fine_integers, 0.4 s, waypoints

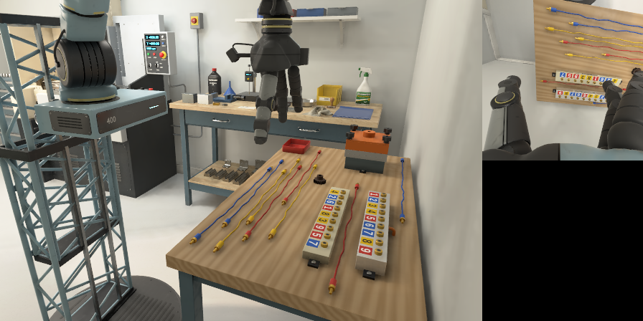R 647 -99 1186, 0 0 -100, 0 100 0, 152, tips 0 -93 176, 30 124 158, 0 90 178, -30 124 158. Base. Camera 814 -762 1350, -32 88 -35, 94 34 0
64664,-9938,118594,-3,31415,9,15230,0,-9292,17578,3035,12366,15798,0,9012,17824,-3034,12366,15798,0,0,0

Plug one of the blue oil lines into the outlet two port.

64671,-9949,118605,-7,31413,3,15230,0,-9233,17606,3034,12672,15565,0,9012,17824,-3034,12672,15566,1158,0,0
